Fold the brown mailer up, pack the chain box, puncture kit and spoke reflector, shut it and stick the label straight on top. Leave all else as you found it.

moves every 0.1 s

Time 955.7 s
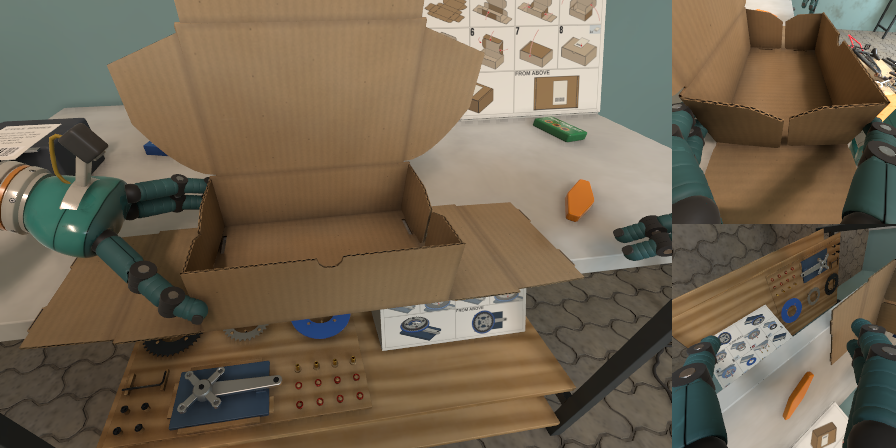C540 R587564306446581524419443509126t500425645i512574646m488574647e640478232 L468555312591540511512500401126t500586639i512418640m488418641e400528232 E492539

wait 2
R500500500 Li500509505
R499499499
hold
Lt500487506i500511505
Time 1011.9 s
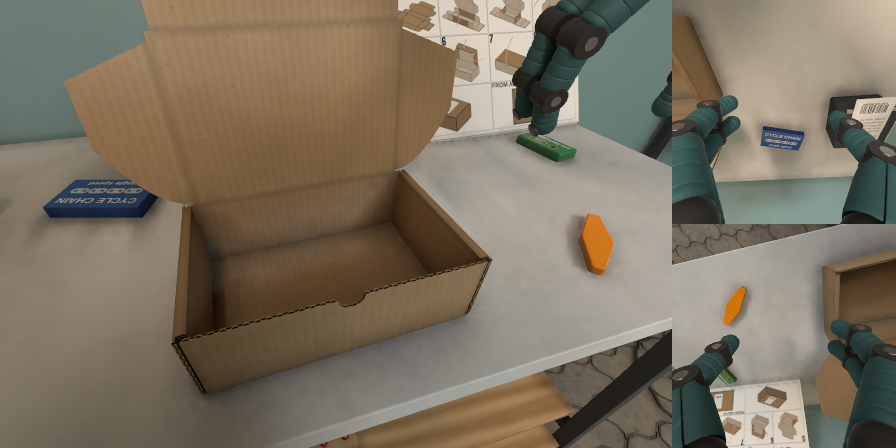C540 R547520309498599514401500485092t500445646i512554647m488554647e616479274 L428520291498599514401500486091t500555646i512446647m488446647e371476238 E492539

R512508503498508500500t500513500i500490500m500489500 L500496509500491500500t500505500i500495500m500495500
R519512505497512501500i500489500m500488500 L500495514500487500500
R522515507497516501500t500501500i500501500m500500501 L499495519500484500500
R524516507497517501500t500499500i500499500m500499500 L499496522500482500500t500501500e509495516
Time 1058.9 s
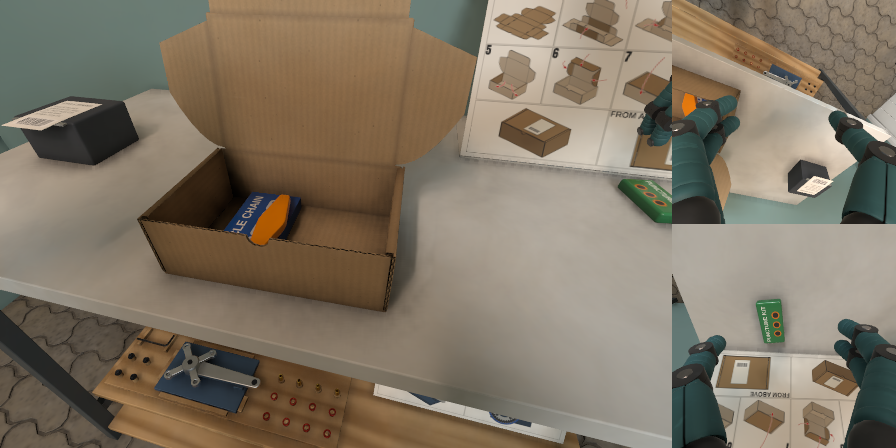C540 R603537334501599513401499514111t500431646i512560647m488559647e630469257 L429520292498599514401500486092t500555646i512446647m488446647e371468239 E492539

R524507511501504499500t500510500i500488500m500488500
R512503505t500510500i500489500m500495500
Rt500508500i500495500m500495500
Rt500508500i500497500m500496500
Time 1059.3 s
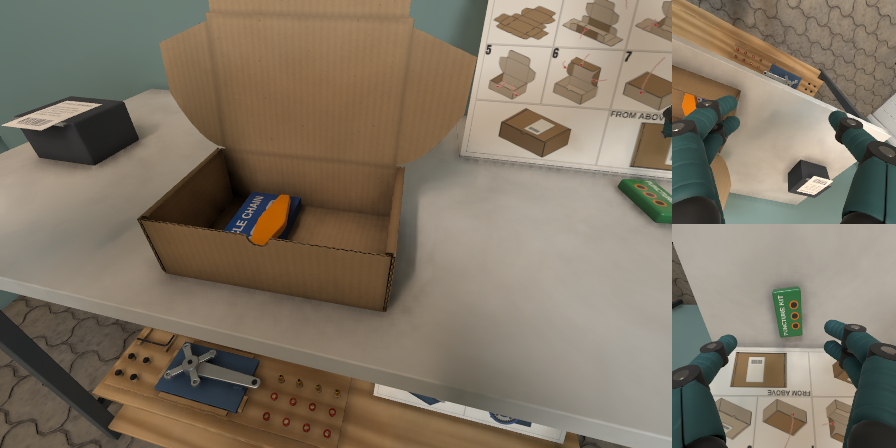C540 R610539337502599514402500517088t500444646i512548647m488549647e630470258 L429520292498599514401500486092t500555646i512446647m488446647e371468239 E492539

R500500500500500500500t500509500
Rt500499500i500496500
Rt500502500i500494500m500495500
R499503501500499500500t500503500i500497500m500497500
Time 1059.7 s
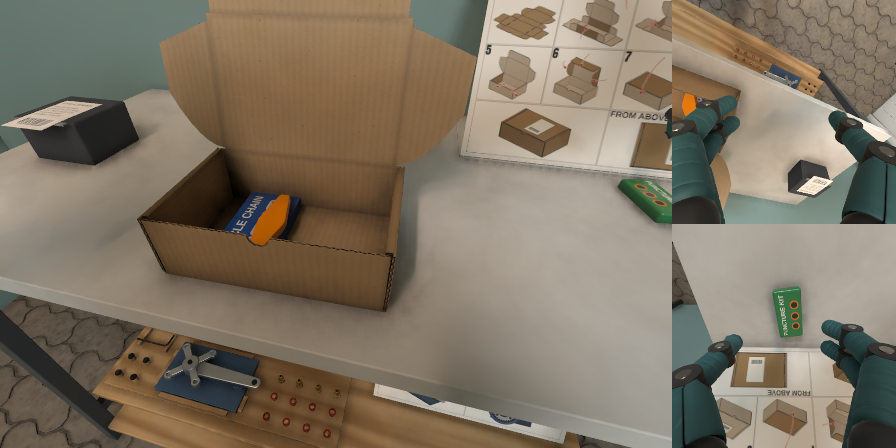C540 R610539337502599514402500517080t500448646i512545647m488546647e630470258 L429520292498599514401500486092t500555646i512446647m488446647e371468239 E492539

R499512504500498500500t500506500
R500522508500497500500t500505500
R500533511500495500500t500501500i500499500m500498500
R500537511500494500500t500505500i500496500m500495500e490518511
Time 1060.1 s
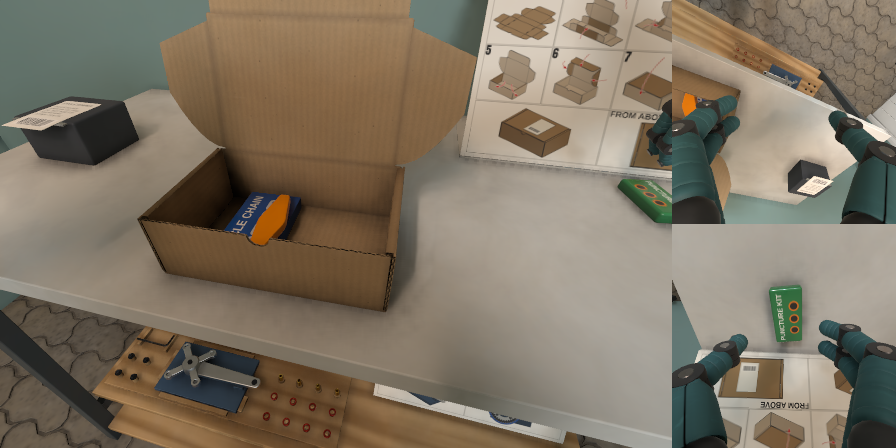C540 R610545339502599514401500514072t500454646i512543647m488543647e627476261 L429520292498599514401500486092t500555646i512446647m488446647e371468239 E492539

R500535508500496500500t500500499i500500499m500499500
R500528505t500501500i500502500m500502500
R500523501
R500515500m500502500
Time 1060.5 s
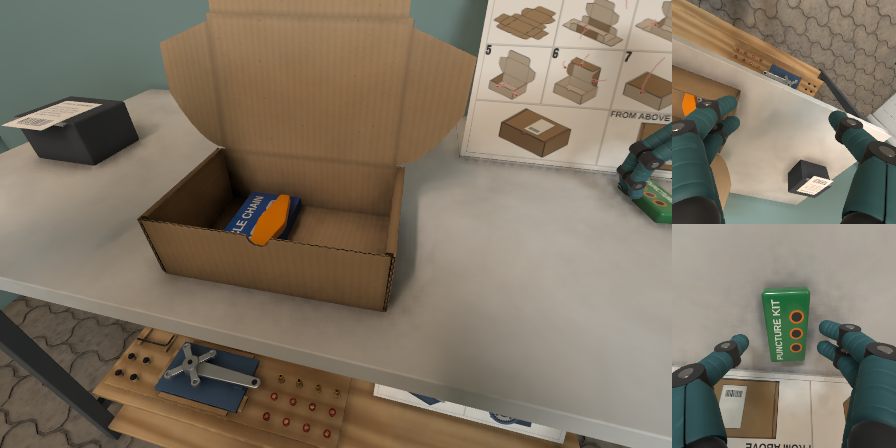C540 R610560342501599513400500509071t500455646i512543647m488543647e624482264 L429520292498599514401500486092t500555646i512446647m488446647e371468239 E492539

R500507500
R500502500
hold
Rt500504500i500495500m500495500
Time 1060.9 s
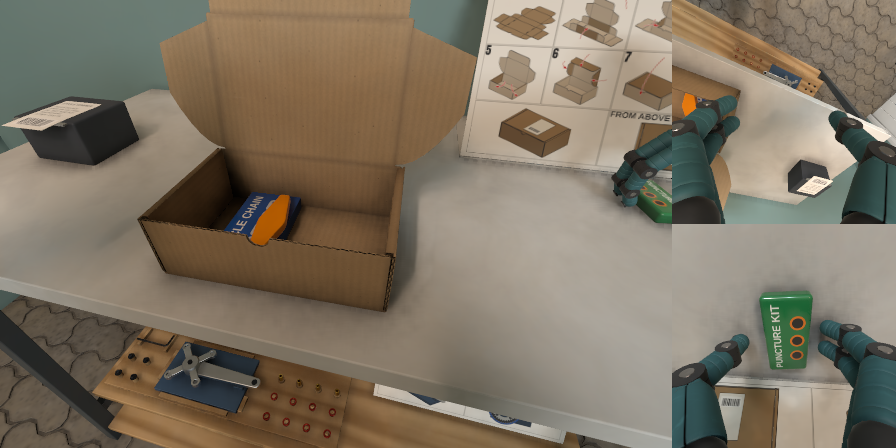C540 R610562342501599514400500509071t500455646i512543647m488543647e624483264 L429520292498599514401500486092t500555646i512446647m488446647e371468239 E492539

hold
Rt500504500i500495500m500495500
Rt500505500i500495500m500495500
Ri500495500m500495500
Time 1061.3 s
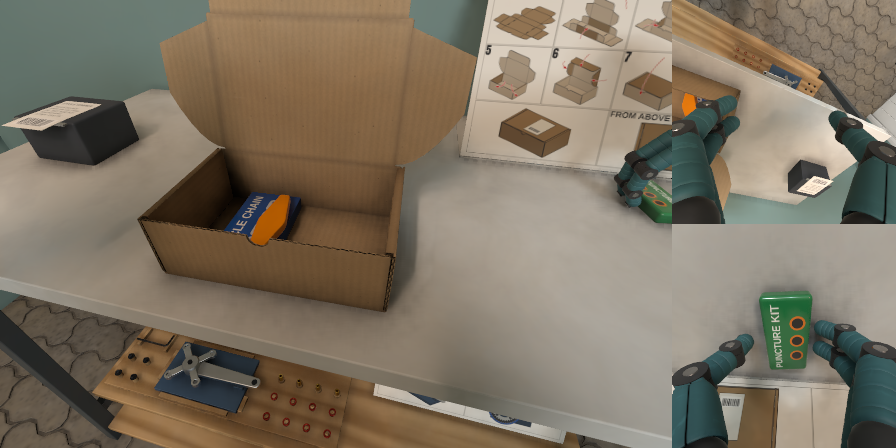C540 R610562342501599514400500509059t500461646i512537647m488537647e624483264 L429520292498599514401500486092t500555646i512446647m488446647e371468239 E492539

Rt500505500i500495500m500495500
Rt500505500i500495500m500495500
Rt500506500i500495500m500495500
Rt500506500i500495500m500495500
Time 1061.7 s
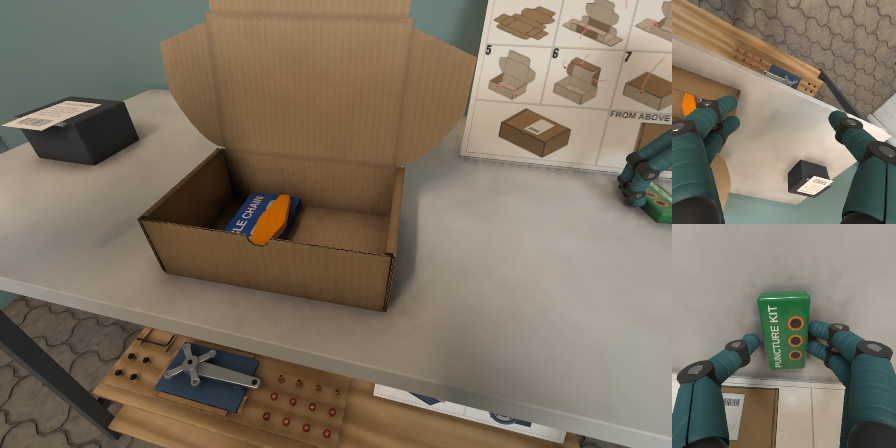C540 R610562342501599514400500509049t500466646i512532647m488532647e624483264 L429520292498599514401500486092t500555646i512446647m488446647e371468239 E492539

Rt500506500i500495500m500495500
Rt500506500i500495500m500495500
Rt500502499i500499499m500499499
R500500500500499500500t500507498i500495499m500495499
Rt500512496i500491498m500492498
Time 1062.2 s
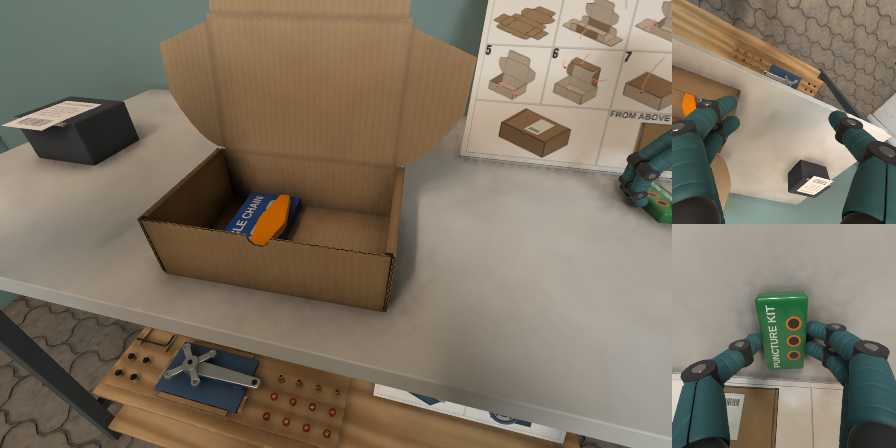C540 R610562342501599514400500508042t500470646i512529647m488529647e624483264 L429520292498599514401500486092t500555646i512446647m488446647e371468239 E492539

Rt500515496i500489498m500489498
Rt500514496
hold
Ri500489497
hold
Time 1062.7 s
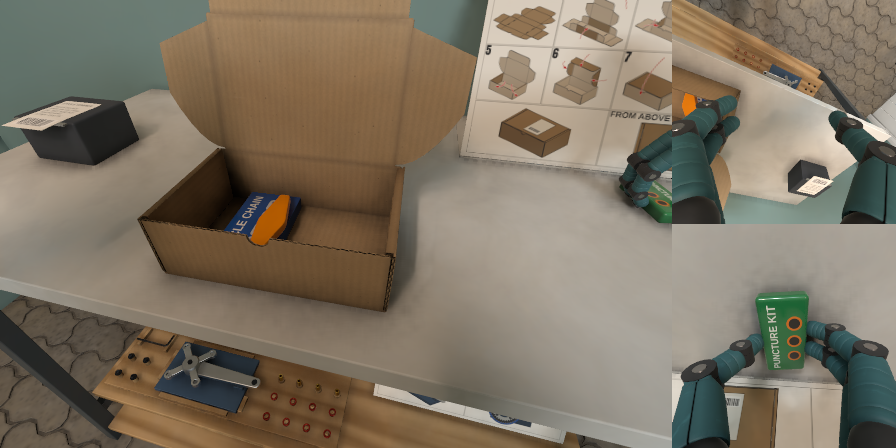C540 R610562342501599514400500508040t500471645i512529647m488529647e624483264 L429520292498599514401500486092t500555646i512446647m488446647e371468239 E492539

R500497500
R500491500
R500486500
R500485500
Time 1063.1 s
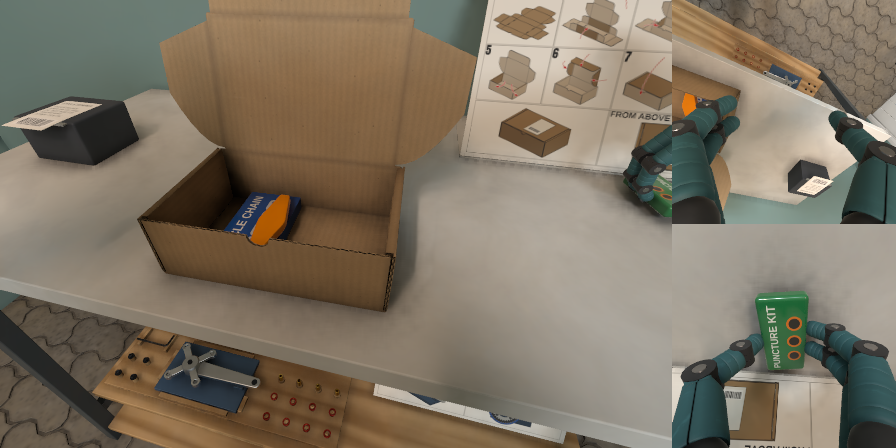C540 R610559342501599514400500508040t500471645i512528647m488528647e625482263 L429520292498599514401500486092t500555646i512446647m488446647e371468239 E492539

R500488500
hold
hold
hold
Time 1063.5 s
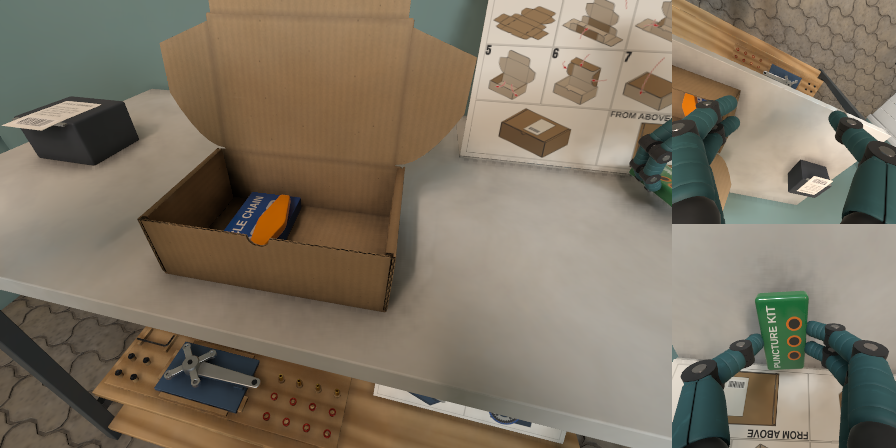C540 R610556342501599514400500508040t500471645i512528647m488528647e625480263 L429520292498599514401500486092t500555646i512446647m488446647e371468239 E492539

R494492494500502500500
R486483487500504500500
R479474480500505500500
R474470475500506500500
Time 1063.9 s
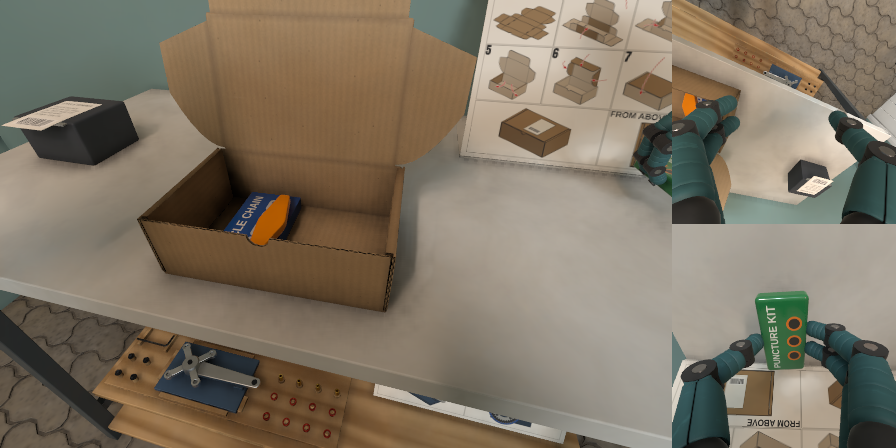C540 R605550337502599514401500513040t500471645i512528647m488528647e628476260 L429520292498599514401500486092t500555646i512446647m488446647e371468239 E492539

R468470473500506500500
R463475473500505500500
R459481475500504500500
R455486476
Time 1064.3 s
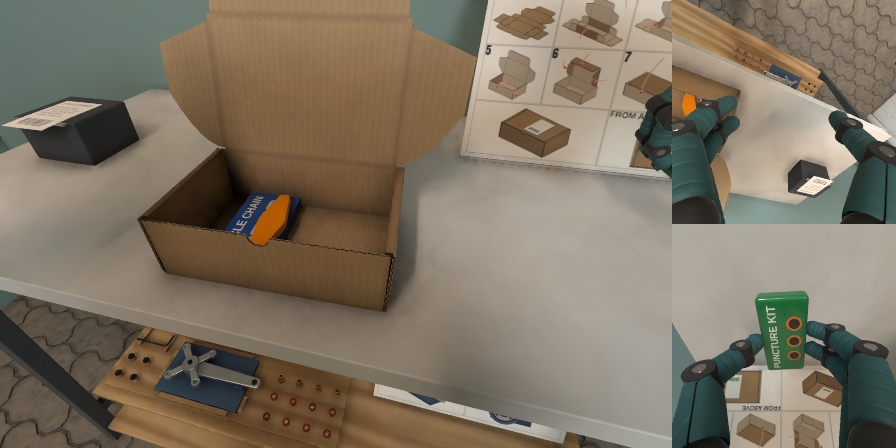C540 R589539326503599514402500520040t500471645i512528646m488528647e630470257 L429520292498599514401500486092t500555646i512446647m488446647e371468239 E492539

R453491477
R453495478e491505514
R451496478
R452495479
